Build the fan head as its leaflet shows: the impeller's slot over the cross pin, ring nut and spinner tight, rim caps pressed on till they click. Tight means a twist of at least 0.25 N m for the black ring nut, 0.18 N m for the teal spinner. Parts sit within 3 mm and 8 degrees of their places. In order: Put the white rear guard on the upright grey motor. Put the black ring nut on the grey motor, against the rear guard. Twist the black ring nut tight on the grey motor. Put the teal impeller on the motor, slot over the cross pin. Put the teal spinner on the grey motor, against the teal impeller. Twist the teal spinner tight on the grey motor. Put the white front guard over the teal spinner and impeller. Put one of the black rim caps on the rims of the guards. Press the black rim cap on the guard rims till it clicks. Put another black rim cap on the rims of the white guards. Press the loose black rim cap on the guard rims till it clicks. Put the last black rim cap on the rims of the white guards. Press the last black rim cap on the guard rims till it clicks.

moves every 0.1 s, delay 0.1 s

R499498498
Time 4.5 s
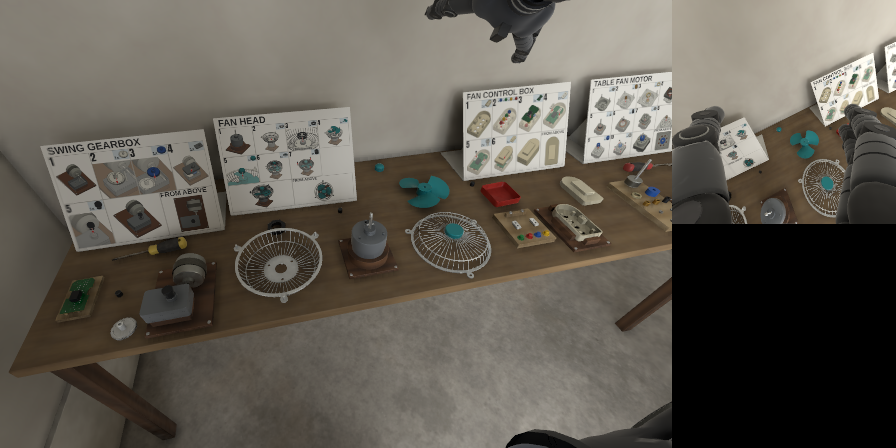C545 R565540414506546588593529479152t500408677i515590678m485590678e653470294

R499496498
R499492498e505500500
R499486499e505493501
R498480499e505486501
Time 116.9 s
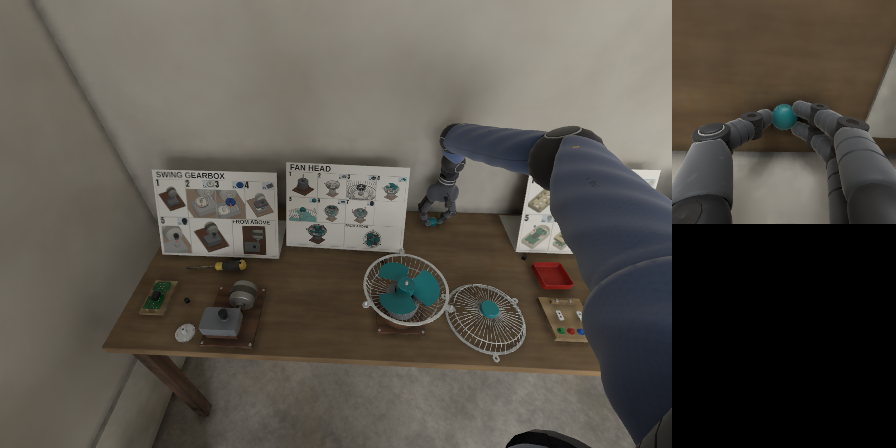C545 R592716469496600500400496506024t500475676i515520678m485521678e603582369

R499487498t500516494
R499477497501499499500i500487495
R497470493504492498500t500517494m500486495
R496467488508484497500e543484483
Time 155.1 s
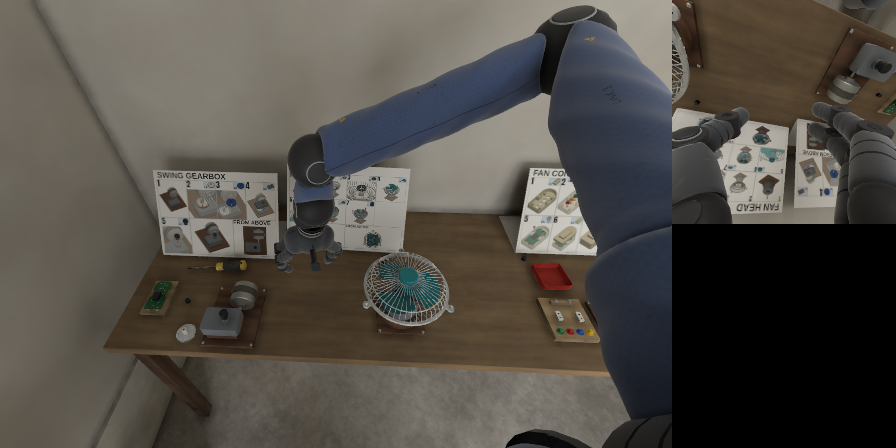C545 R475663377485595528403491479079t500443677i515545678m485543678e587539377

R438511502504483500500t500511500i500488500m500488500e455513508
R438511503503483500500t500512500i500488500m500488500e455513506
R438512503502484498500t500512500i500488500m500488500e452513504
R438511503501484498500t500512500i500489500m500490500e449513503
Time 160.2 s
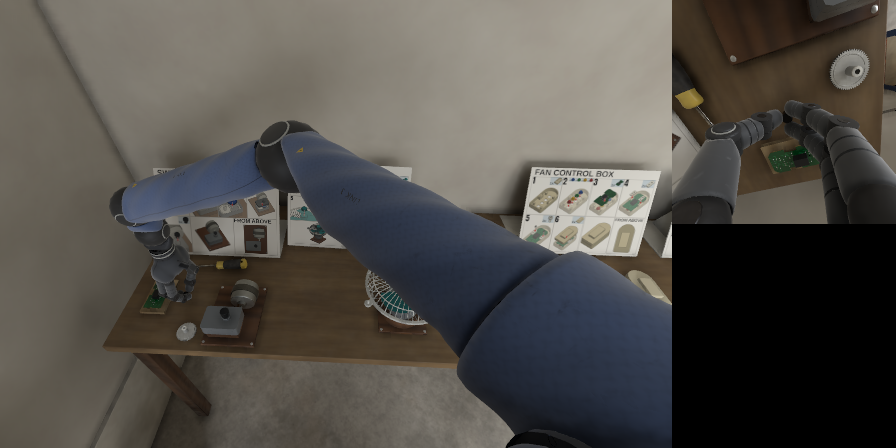C545 R385706384497600502458500409001t500487676i515510678m485511678e482574360

R533463493506516509500e563480532
R539466492506517510500e566485529
R546468491505518510500e572488526
R552472490504519510500e574492522
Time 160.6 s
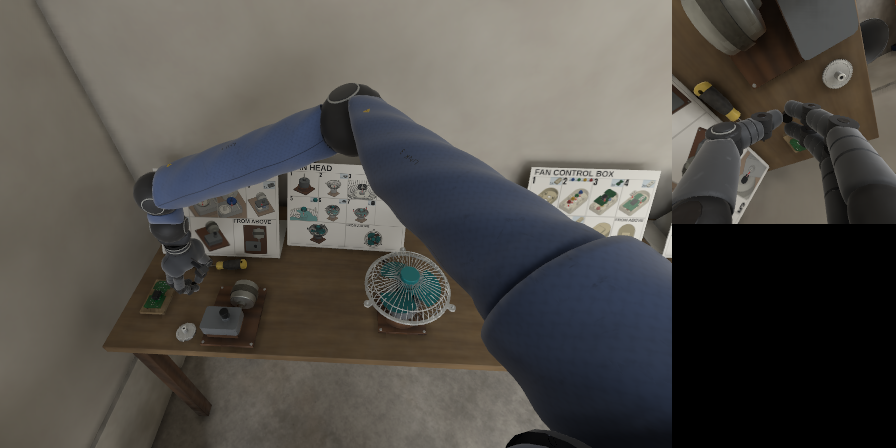C545 R398691381485598514439502421001t500487676i515510678m485511678e507565373

R556475489503519510500e572493517
R557477489502519509500
R558479489501520507500
R559482489500520506500
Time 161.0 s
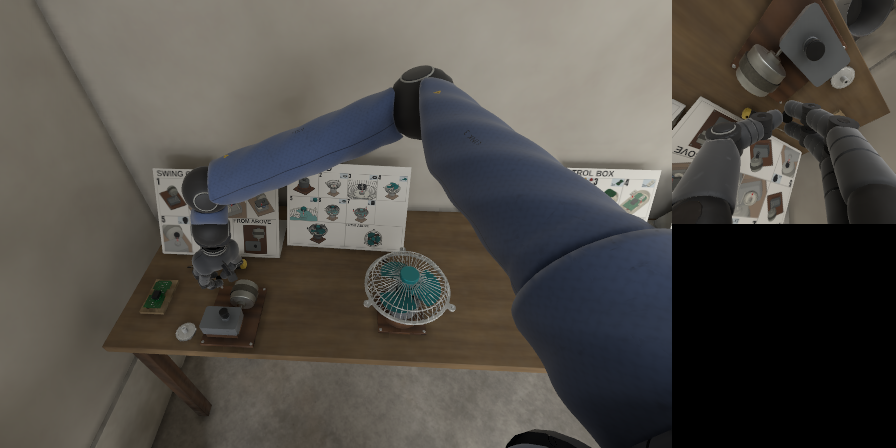C545 R421680378476594524419495441001t500487676i515510678m485511678e536561381

R559484489498520504500e555496502
R560486489497519503500e553492500
R559486489495520502500e550490498
R560488489494520501500
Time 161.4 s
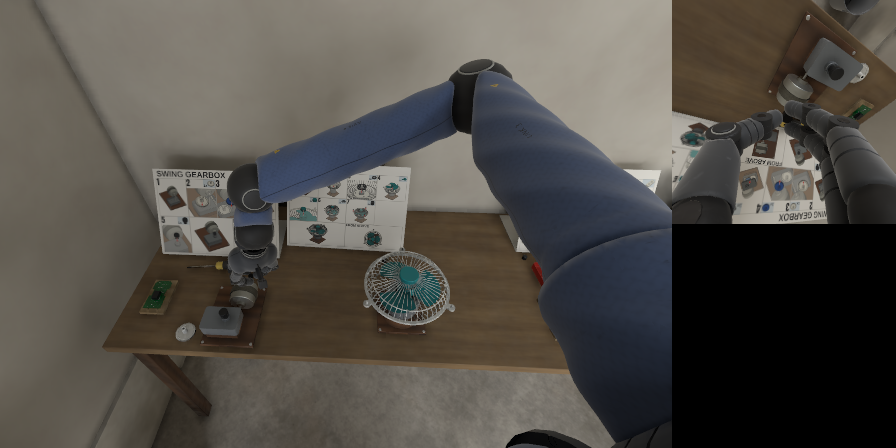C545 R446673374477593528407487466001t500487676i515510678m485511678e560558382

R560489490493520499500
R560490490493520498500e546492494
R560491490492520498500
R560492490491520497500e548491489
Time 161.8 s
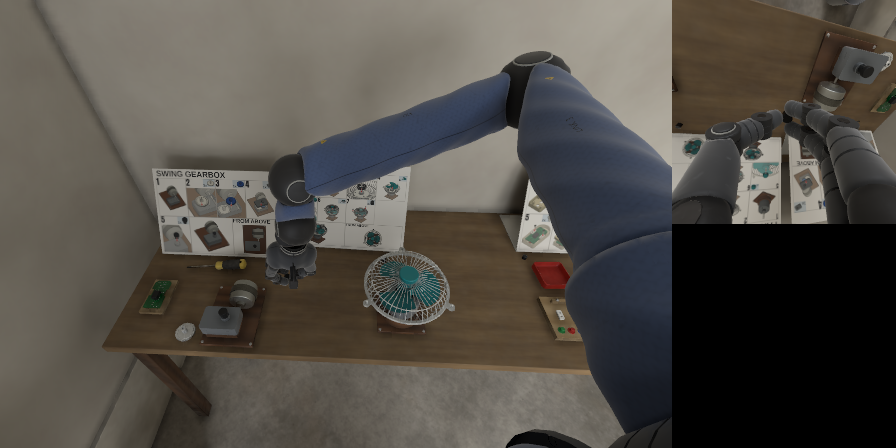C545 R471668370483595526401484495001t500487676i515510678m485511678e580555380

R560493490490520497500e549490487
R560494491489520496500
R561496490489521496500
R560496491489520496500e550493479
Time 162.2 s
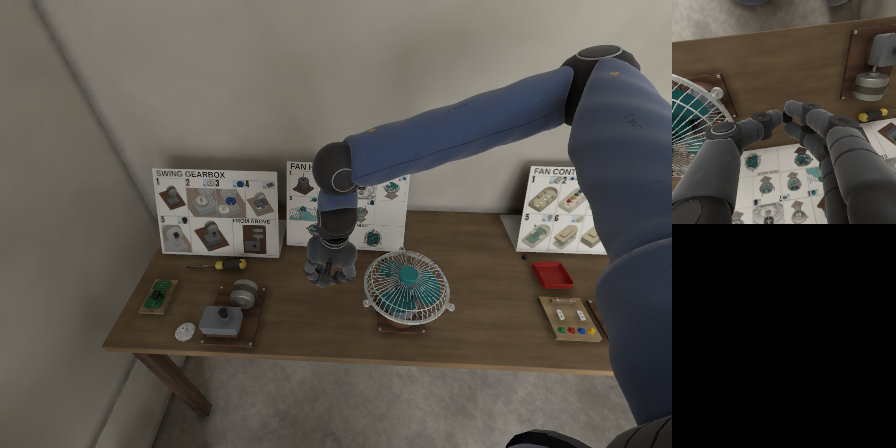C545 R496666366492598516404488525001t500487676i515510678m485511678e601551374

R556500491489519496500e546482479
R549502493490517497500e538482480
R534505494493512498500e529494484
R520505497496507498500e519503490
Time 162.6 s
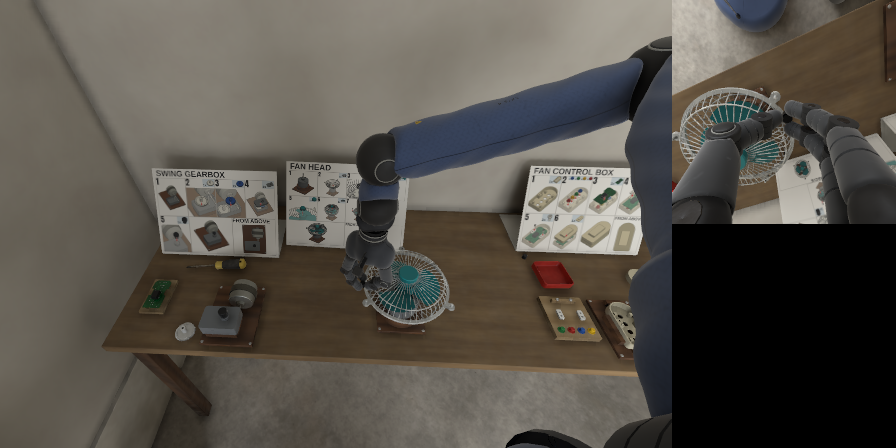C545 R518667363497600504413496550001t500487676i515510678m485511678e619546366

R508506498
R502500499499501499500
hold
hold
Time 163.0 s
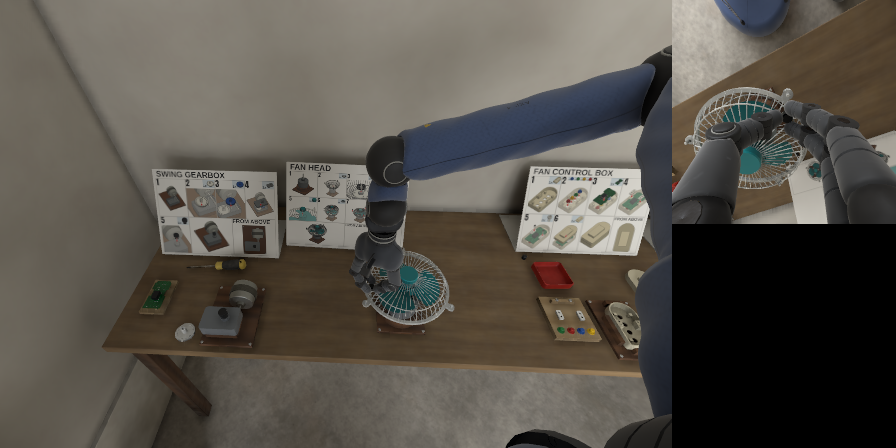C545 R522668362499600501416498553001t500487676i515510678m485511678e623547363

hold
R499499499
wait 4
R498498498
hold
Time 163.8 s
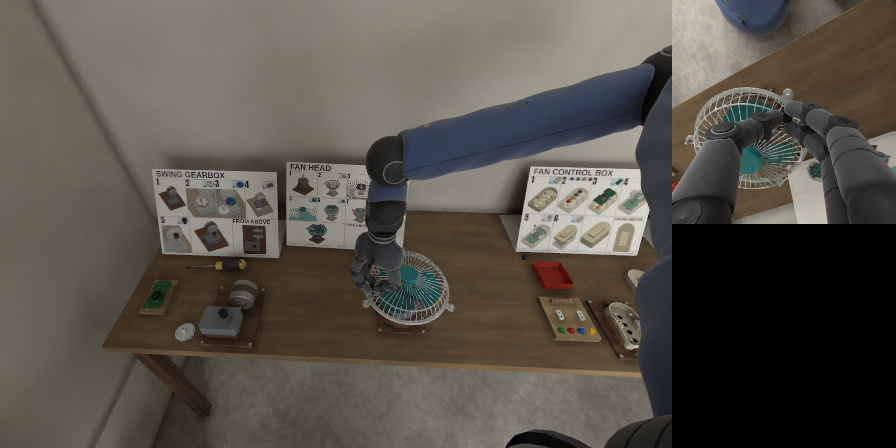C545 R522668362499600501415499553001t500487676i515510678m485511678e623547363

hold
R499499498
R499500498
R498502497
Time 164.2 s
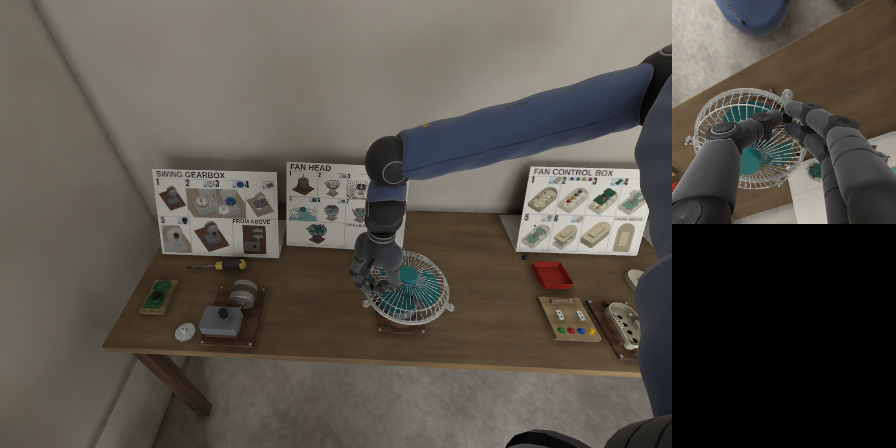C545 R521668362499600501415499553001t500487676i515510678m485511678e623547364

R497503496
R497503496
R497502496
R497502496
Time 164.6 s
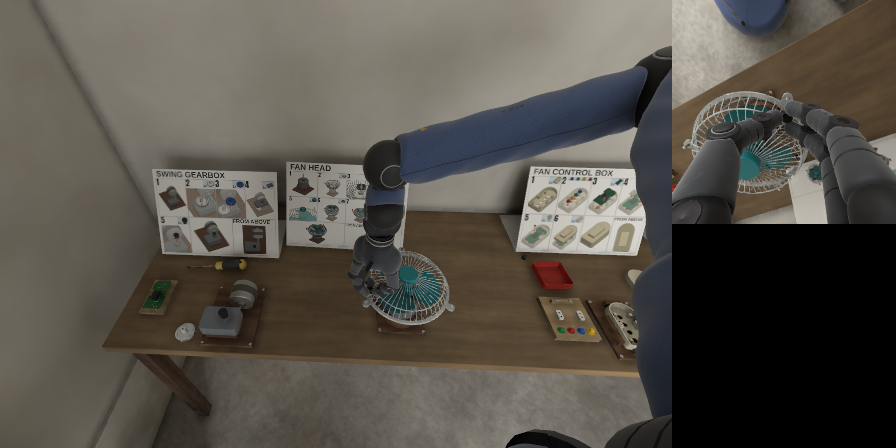C545 R521670361499600501415499553001t500487676i515510678m485511678e622548364

R497503496
R497503496
R497503496
R497503496
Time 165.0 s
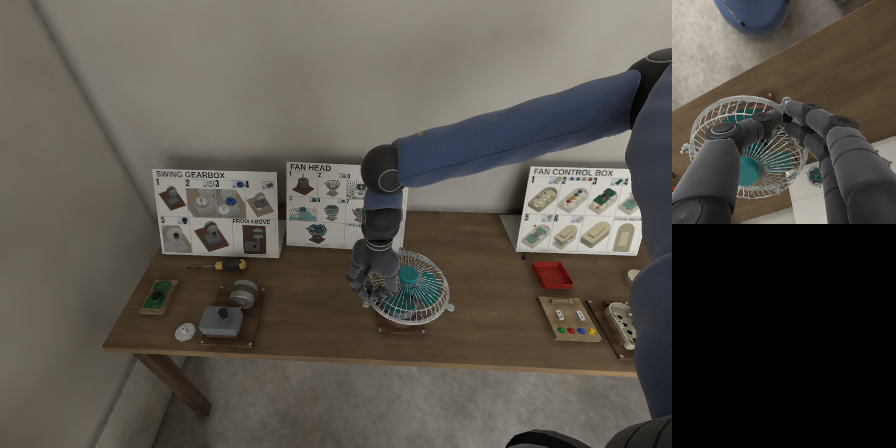C545 R520672360499600501416499553001t500487676i515510678m485511678e621549365

R497503496
R497503496
R497503496
R497503497
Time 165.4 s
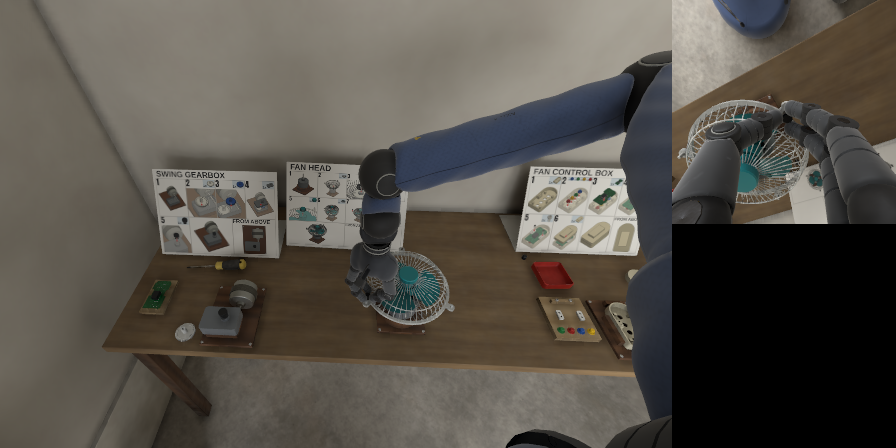C545 R519674359499600501415499553001t500487676i515510678m485511678e620550365

R497504497
R498504497
R499504498
R499504499
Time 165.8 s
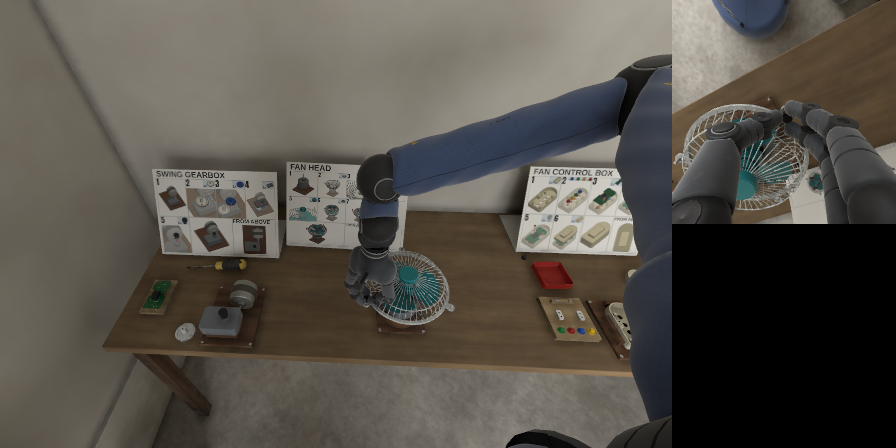C545 R518676358499600501415499553001t500487676i515510678m485511678e619552366

R499504499
R499504498
R500503498
hold
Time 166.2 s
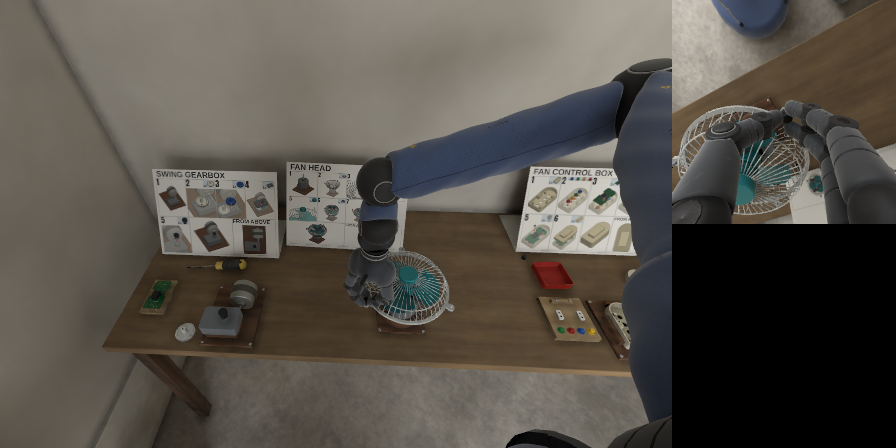C545 R518678358499600501415499553001t500487676i515510678m485511678e618553366

hold
R499499499
Rt500503499
Rt500502499i500499499m500498499
Rt500498500i500503500m500502500
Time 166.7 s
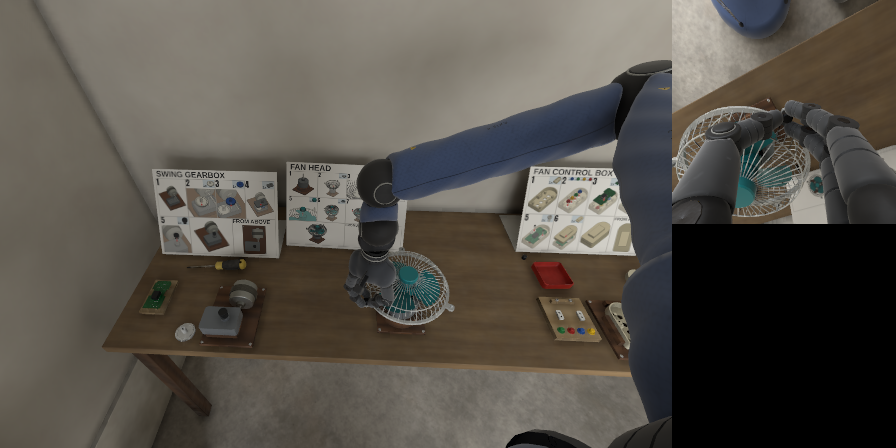C545 R518678358499600501415499553001t500487676i515510678m485511678e619554366

Rt500494500i500507500m500506500
Rt500493500i500508500m500507500
Ri500508500m500507500
Ri500504500m500503500
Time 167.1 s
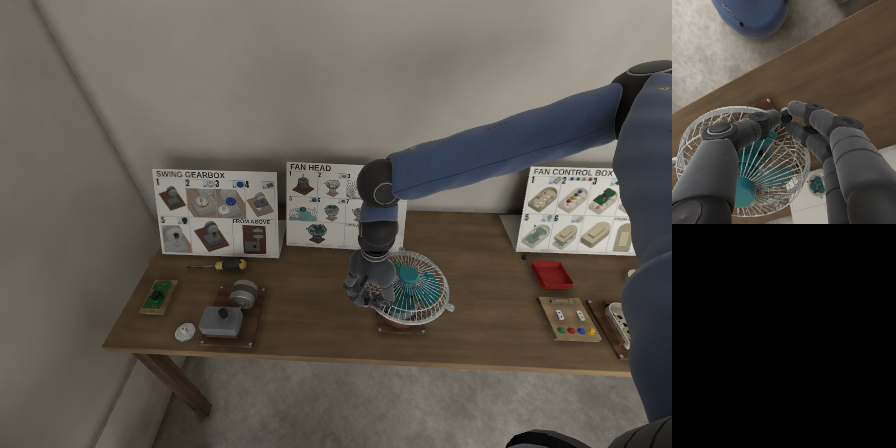C545 R518678358499600501415499553008t500484676i515514678m485514678e619554366

Rt500498501
Rt500498501
R499495498i500499500
R499489499t500497501
R497486500t500498500e499489500
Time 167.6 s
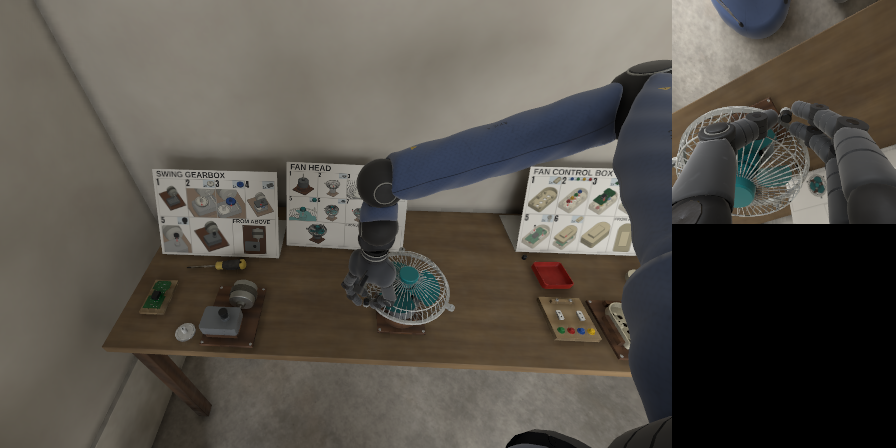C545 R518678358499600501416499553016t500480676i515519678m485519678e619554366

R492488502499500498500t500501500
R488492505498500497500t500501500e481488509
R485497507497500496500e473484512
R487501507498500496500e475485511
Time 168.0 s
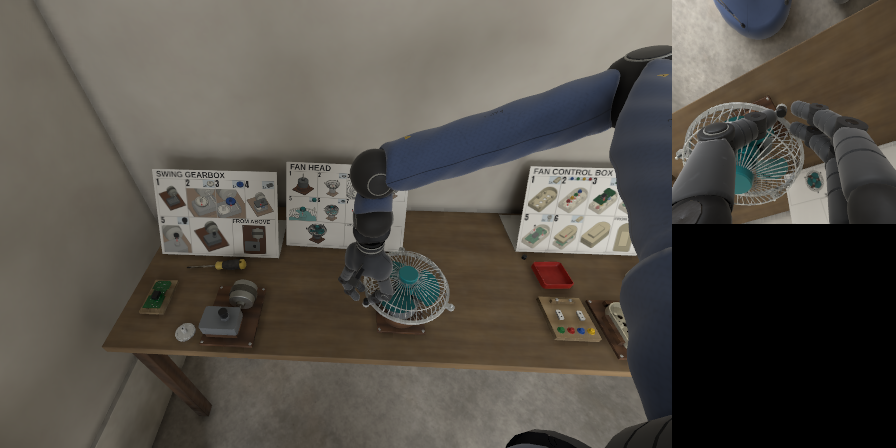C545 R516673359501600500415501553017t500480677i515518678m485519678e614549368

R491502504e483492507
R497503501499501499500e495500502
R499503499
R500505498500500500500
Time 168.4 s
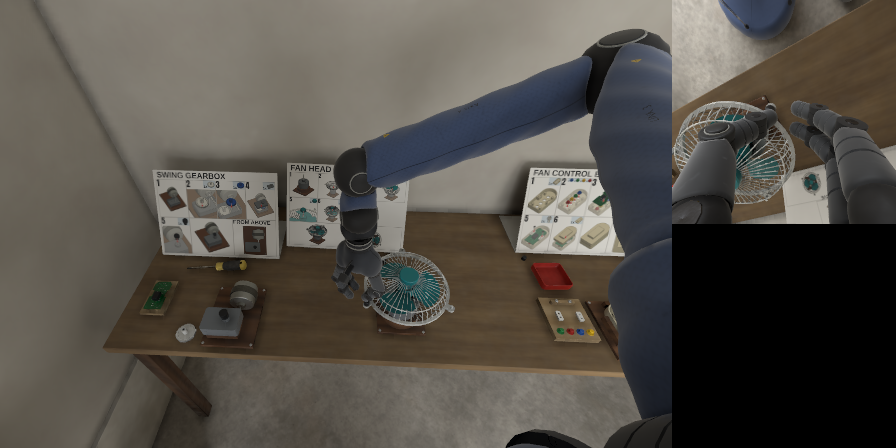C545 R513675362505600497416505554016t500480677i515518678m485519678e606545372

R499503499
R499504499
hold
hold
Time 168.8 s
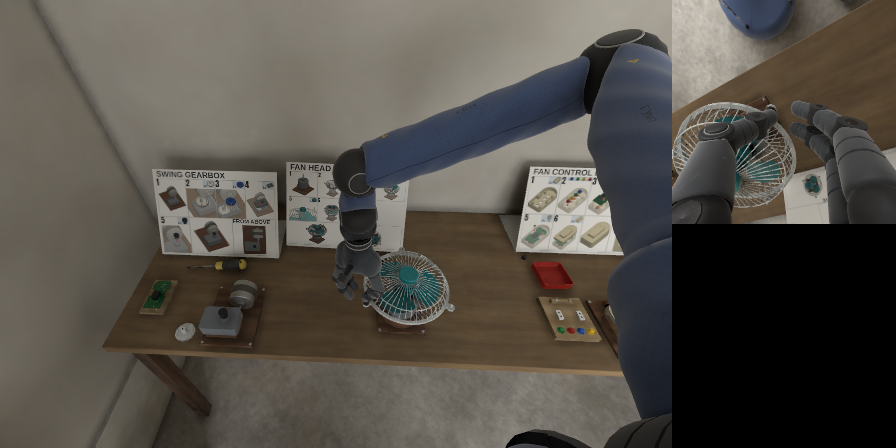C545 R512676362505600497416506554016t500480676i515518678m485519678e605545372

R499493500501498501500t500497500i500503500m500502500
R501482502502493502500
R505471509505479503500
R509465517509465503500e526475486
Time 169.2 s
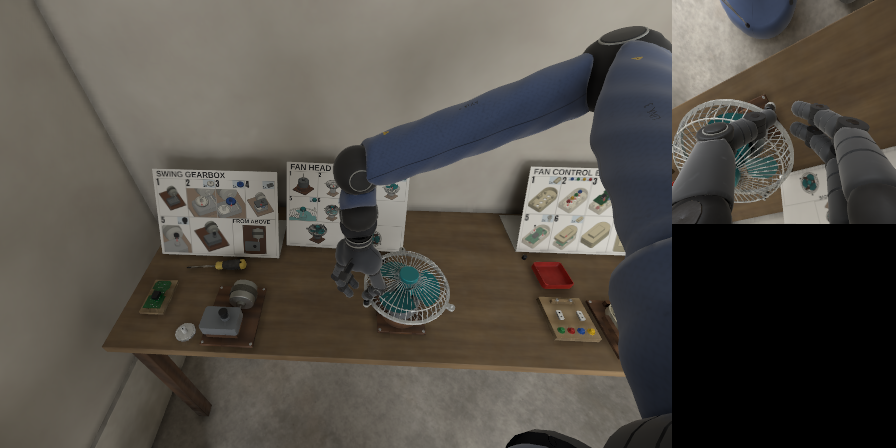C545 R513673362504600498414505550020t500478676i515520678m485520678e607543371

R511465522511457502500e527475484
R511467524512456500500t500501500e528479483
R511470526512456497500e528483483
R512472528511457495500e528485482
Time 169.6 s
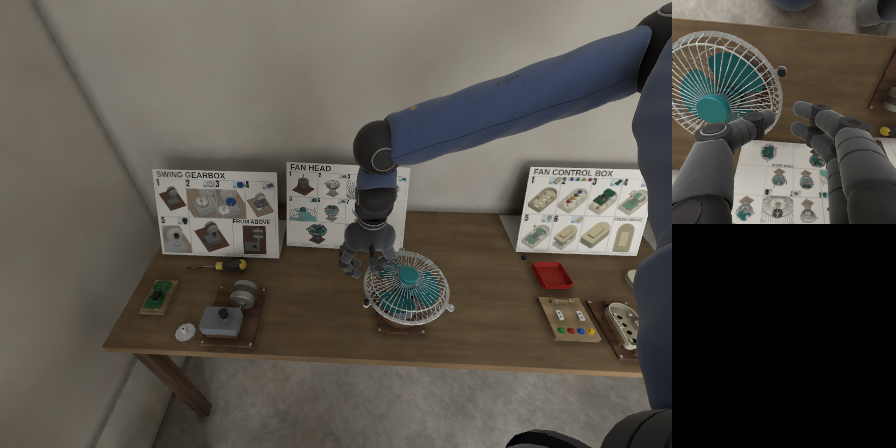C545 R517660372498599513400499496022t500477676i515521678m485521678e617534366

R513474529511458493500e524488483
R513475530511459491500e523489484
R513479531510459489500e520493486
R514482532509460488500e519494486
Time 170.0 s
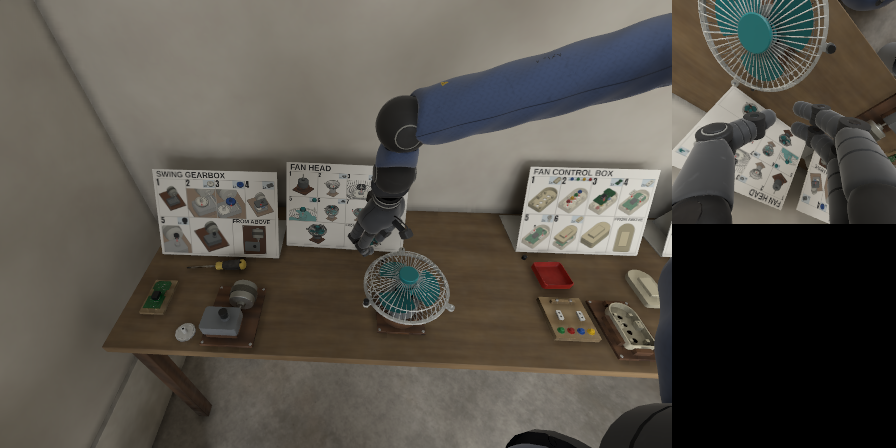C545 R522649385495596527421513440021t500478676i515521678m485521678e626527359

R514487532507461487500e517496488
R514493532506463487500e512500491
R514500532504463486500e509502494
R514509531503463486500e505504497
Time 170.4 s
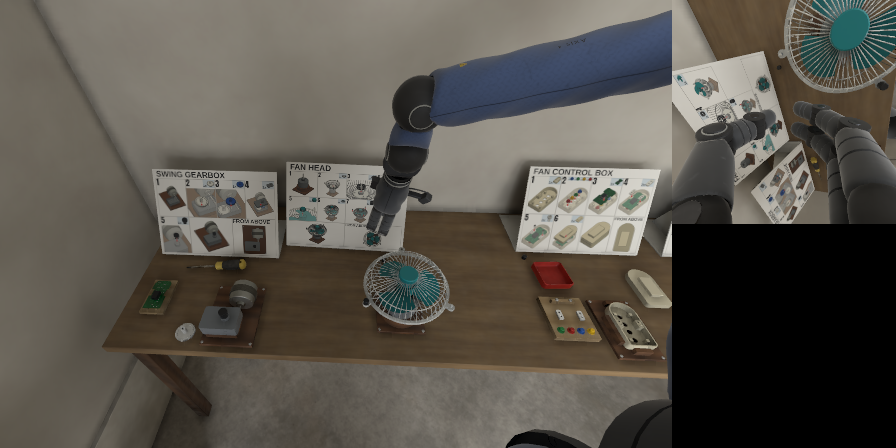C545 R529643399495594533468530410021t500478676i515521678m485521678e632524354

R512516529502463486500
R511524524500462485500
R509529520498462485500
R507534516496461486500e489511510
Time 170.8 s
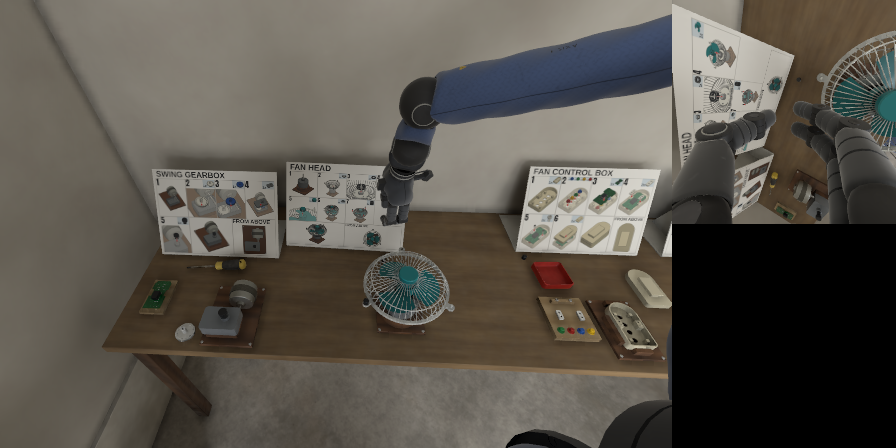C545 R534650411497595532526532409021t500478676i515521678m485521678e632526355

R506537513494459487500e487511511
R505538511492458488500e483511513
R503539508491457490500e478510515
R502541506489456491500
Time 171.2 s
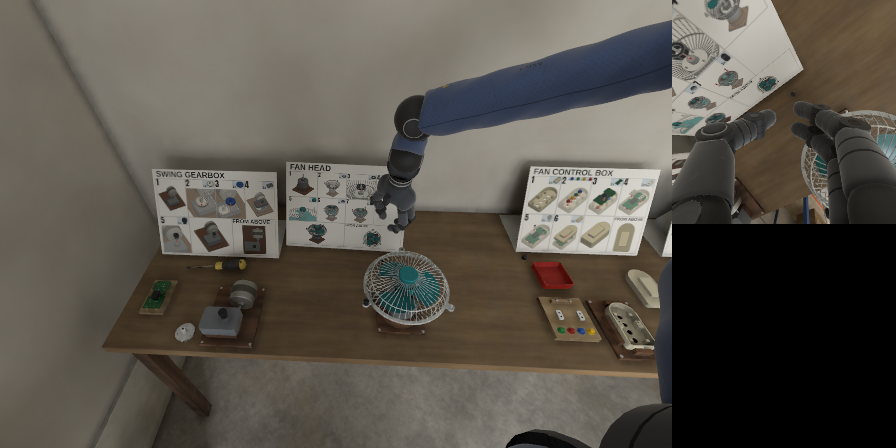C545 R537666418499597523577515438021t500478676i515521678m485521678e625530360

R502541505488456493500
R501541504489460495500e476527516
R501540502490465497500e485542512
R501538500493477499500e491544508
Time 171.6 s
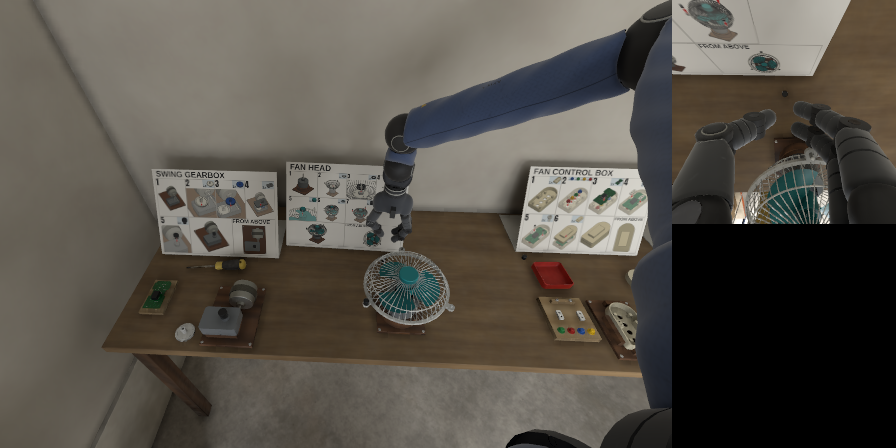C545 R539684420501600506600499493021t500478676i515521678m485521678e614536367

R501535499497490500500
R500527498
R499517498
R499508498
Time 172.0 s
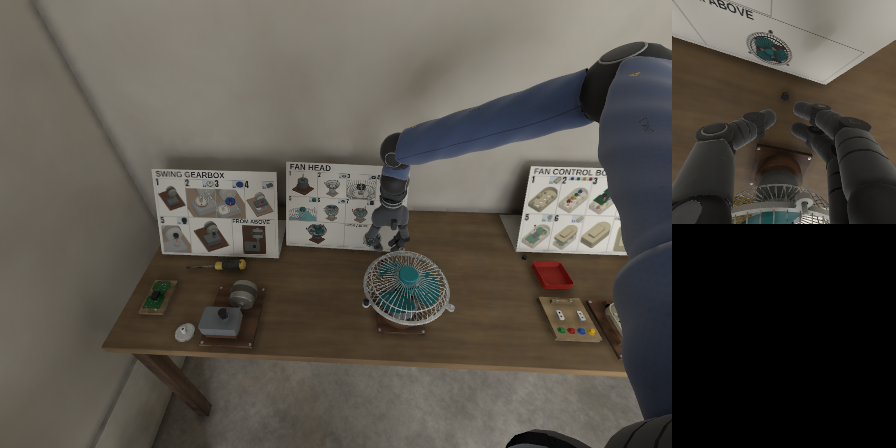C545 R539699420502600499599498514021t500478676i515521678m485521678e610549369

R499502499501500500500
hold
hold
hold
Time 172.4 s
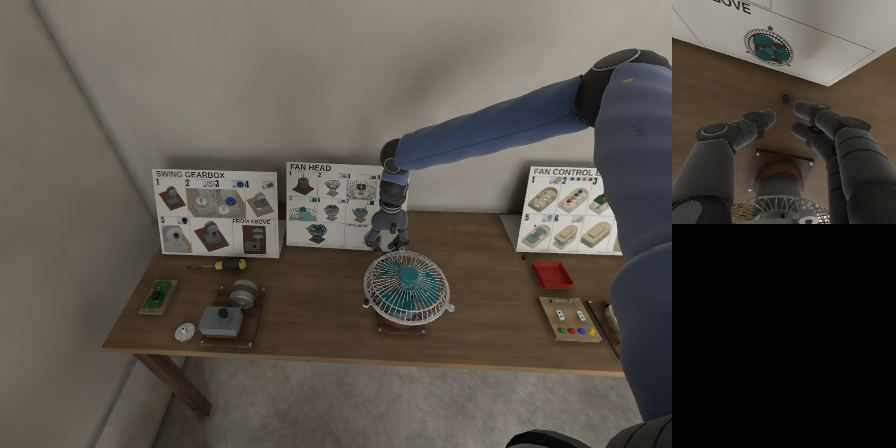C545 R539702420502600500599498514021t500478676i515521678m485521678e610551370

R498508501
R498516504e499528500
R498519505
R499517503501500500500
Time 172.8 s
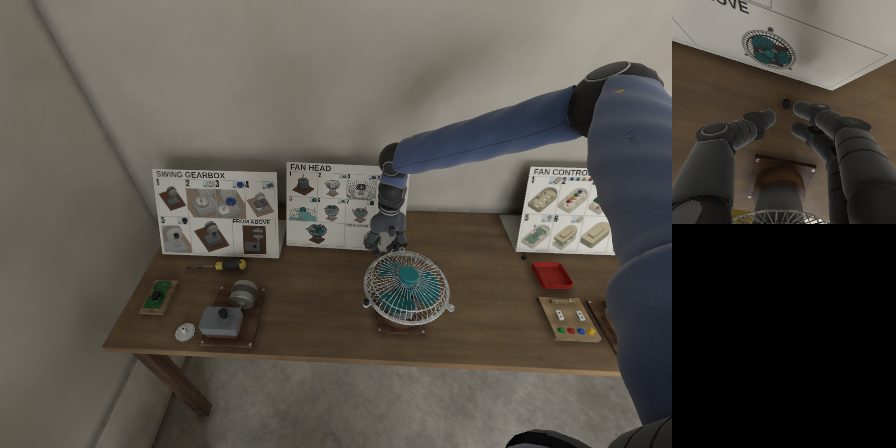C545 R539707422502600500599498514021t500478676i515521678m485521678e610556370

R498514502
R499512500t500504500i500496500m500497500
R499512499m500496500
R499512498t500504500i500496500
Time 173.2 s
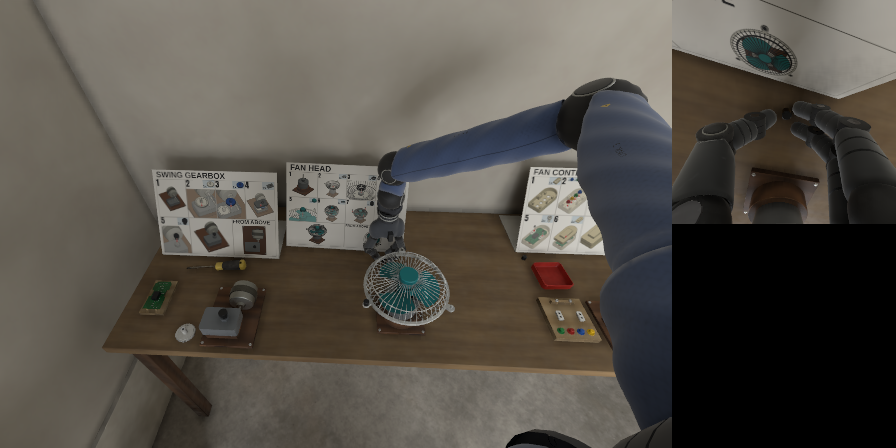C545 R538714423502600500599498514018t500480676i515520678m485520678e608562370

Rt500504500i500495500m500496500
R500501499t500504500m500496500
Rt500504500i500496500m500496500
Rt500504500i500495500m500496500
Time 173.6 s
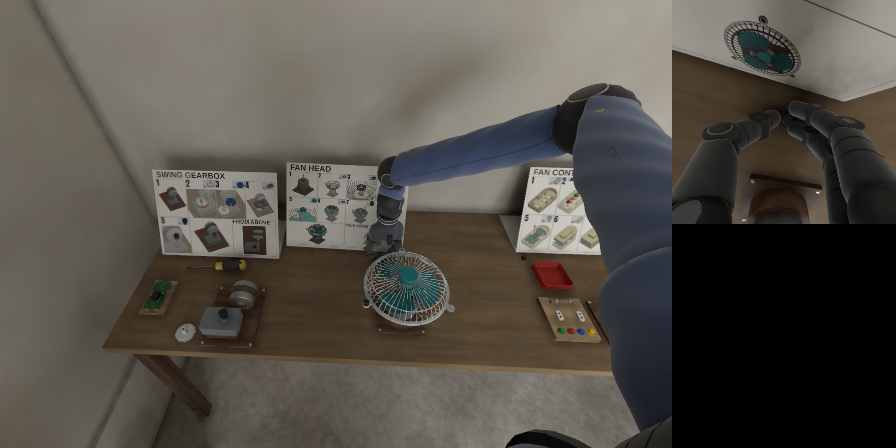C545 R538716423501600501599498514008t500484676i515515678m485515678e607564371

Rt500504500m500496500
Rt500501500i500495500m500496500
Ri500499500m500499500
Rt500503499i500498499m500498499
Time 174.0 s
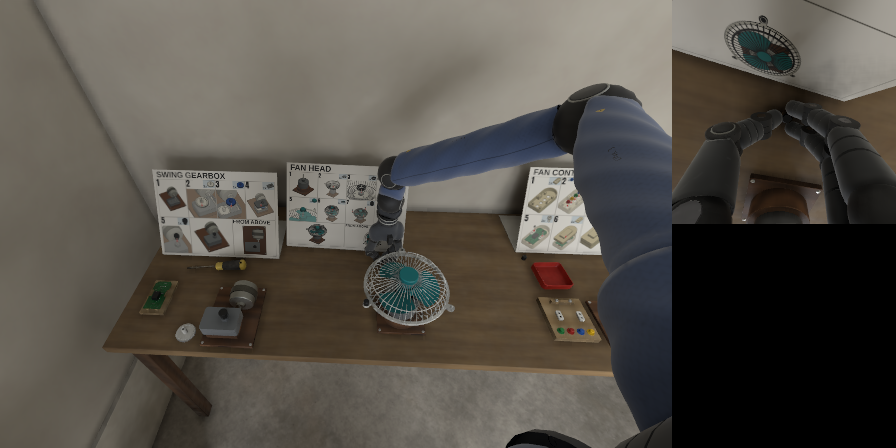C545 R538716423501600501599499514003t500486677i515512678m485512678e608564371

R500498499m500499499
R499489501t500504499i500498499m500498499
R499478504i500497499
R498464507
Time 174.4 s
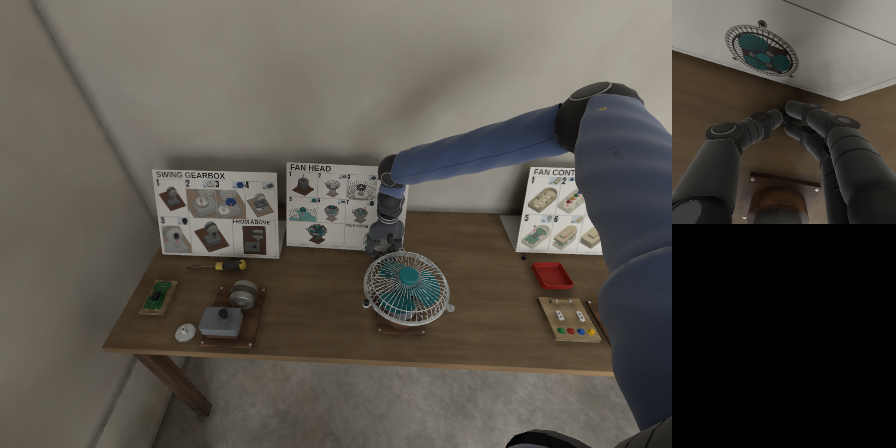C545 R538714423502600501599498514002t500487677i515511678m485512678e608563370

R498455507501499500500i500498499
R499451503507496500500
R501451496512493500500
R506449485514490500500e537469480
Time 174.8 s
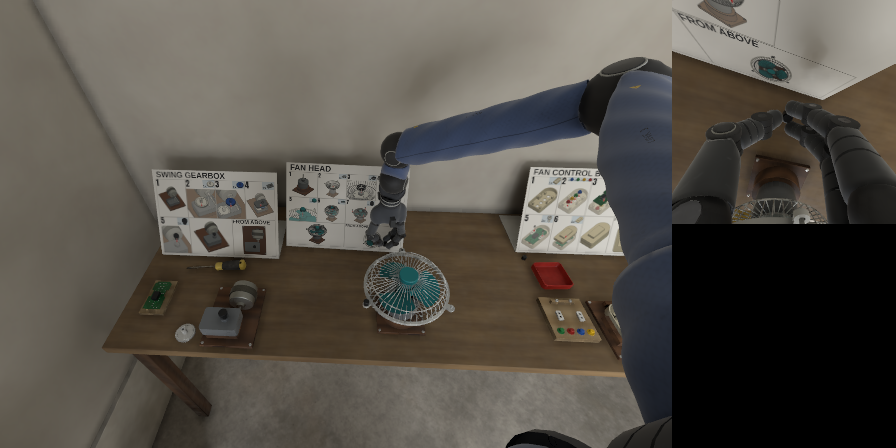C545 R538696426501600508598498518002t500487677i515511678m485512678e613554368

R509448475512489500500i500497499e539471477
R513452465504488499500e535474477
R514458460495488497500e525476482
R515470458488489497500e516483487
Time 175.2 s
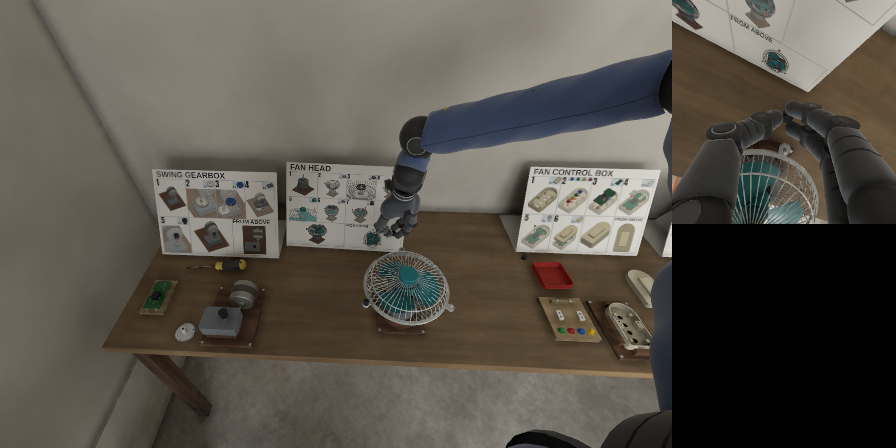C545 R542677417499598521595494531002t500487677i515511678m485512678e628540360

R513479462485491497500e509486492
R510491472487494498500
R506498483491496498500
R502501491
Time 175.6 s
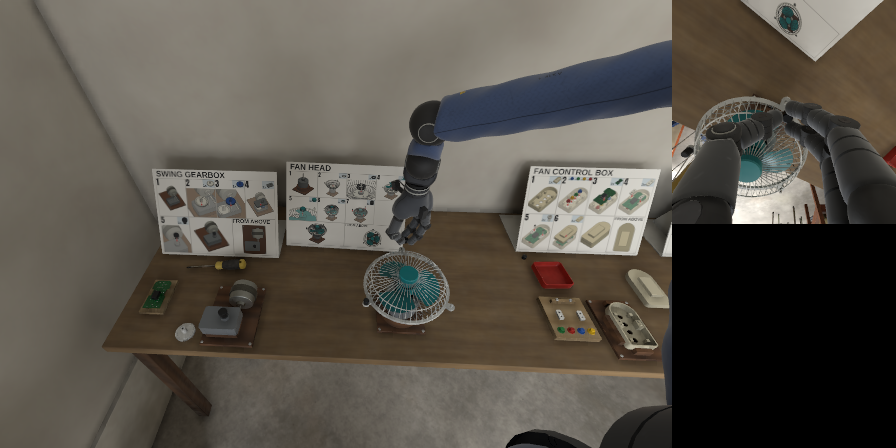C545 R548668402501600504589498545002t500487677i515511678m485512678e634533355

R500500496
hold
hold
hold
R499500499
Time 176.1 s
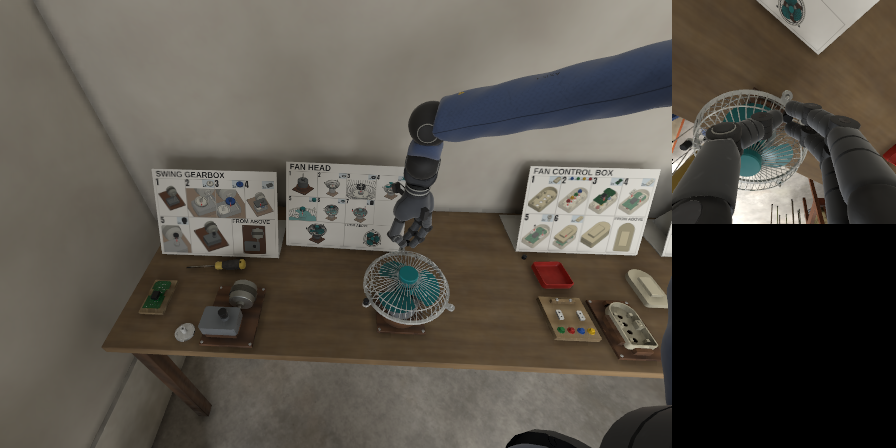C545 R548669400502600501589498546002t500487677i515511678m485512678e633534355

R498502501
R498503502
R498503502
R498503501
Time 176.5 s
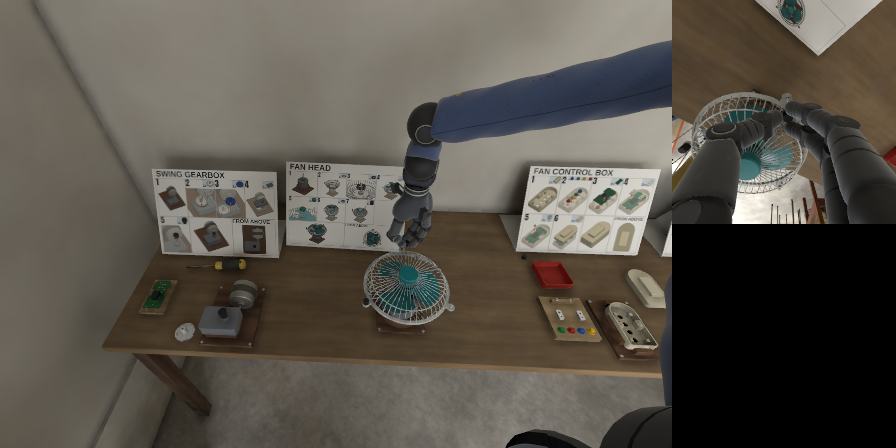C545 R548670401502600501589498546002t500487677i515511678m485512678e632534356

R498503501500500500500
R498502501
R498502502
R498503502
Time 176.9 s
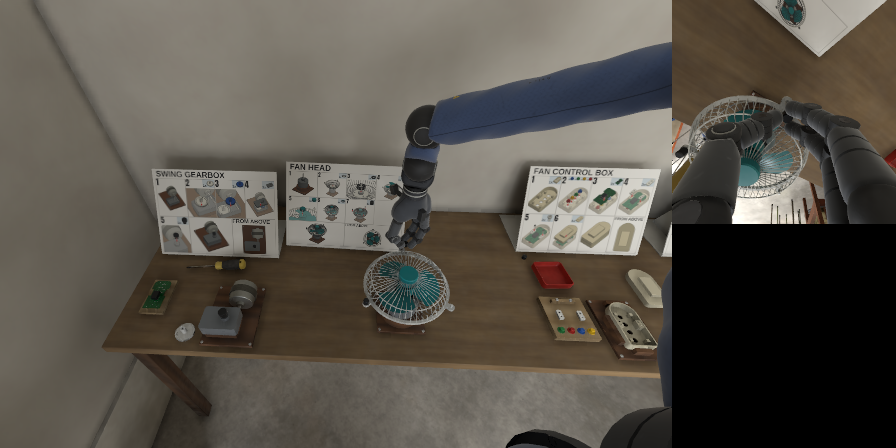C545 R548672402502600501589498546002t500487677i515511678m485512678e631535357

R498503502
R498503501
R498503501
R498504501
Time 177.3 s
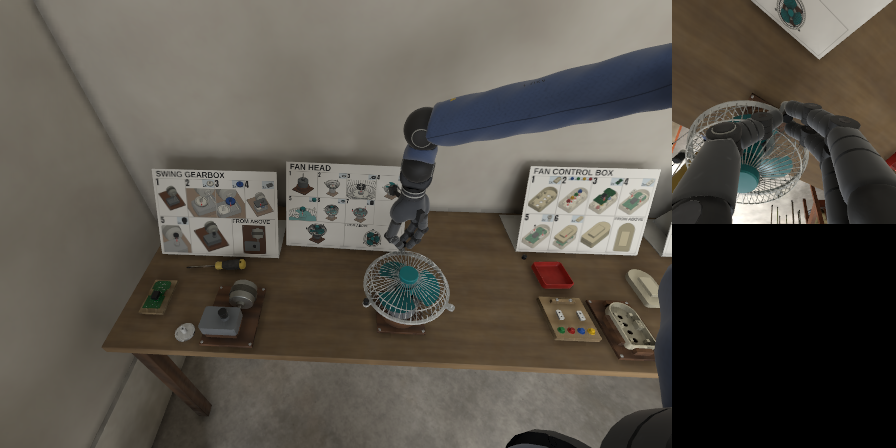C545 R547674403502600501589498546002t500487677i515511678m485512678e630536358

R498504500500500500500
R499504499
R499503499
R500504499
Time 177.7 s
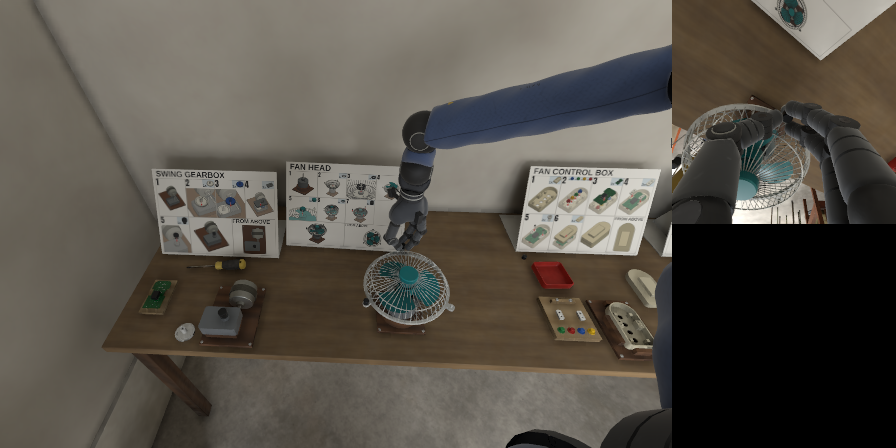C545 R547676404502600501589498546002t500487677i515511678m485512678e629538359

R499504499
R499503499
hold
hold
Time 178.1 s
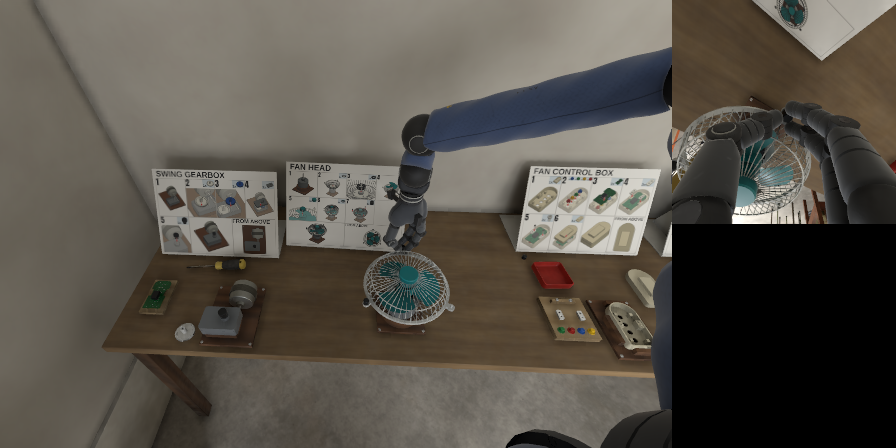C545 R547678404502600501589498546002t500487677i515511678m485512678e629539359

hold
Rt500502499i500499500m500499500
Rt500498500i500503500m500502500
Rt500494500i500506500m500506500
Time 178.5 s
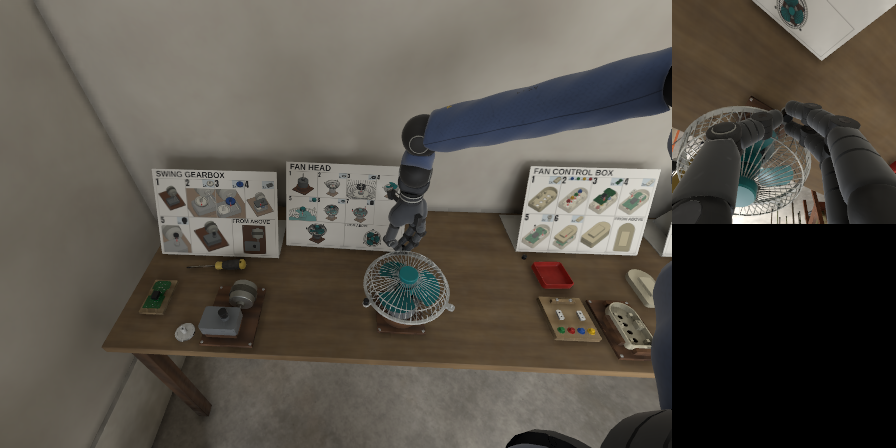C545 R547678404502600501589498546002t500487676i515511678m485512678e629539359

Rt500493500i500507500m500507500
Rt500493500i500507500m500506500
Ri500504500
Rt500495501i500501500m500501500
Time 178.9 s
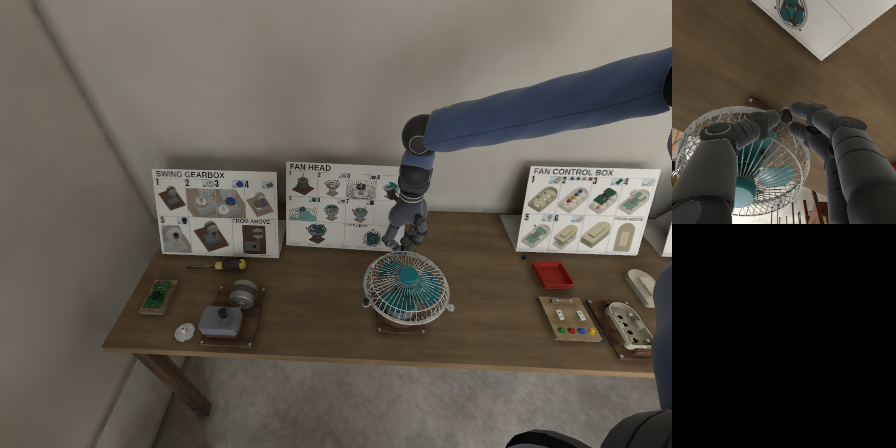C545 R547678404502600501589498546014t500482676i515518678m485518678e629539359

Rt500495501
R499495498
R499489497t500495502
R501486499499500501500
R506487502499500502500t500499501
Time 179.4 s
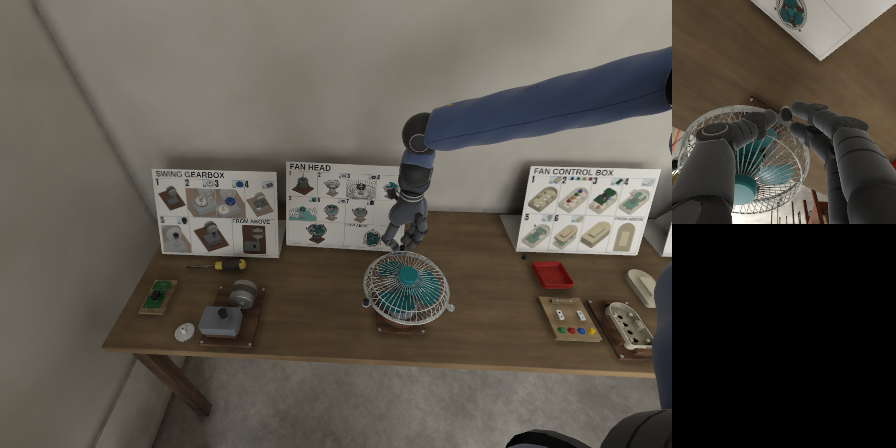C545 R547676404502600501589498546018t500478676i515519678m485519678e629538358

R510492504498500503500t500502499
R513497505498500504500t500503499
R512501505498500503500
R508502503499500502500t500502500e506502496
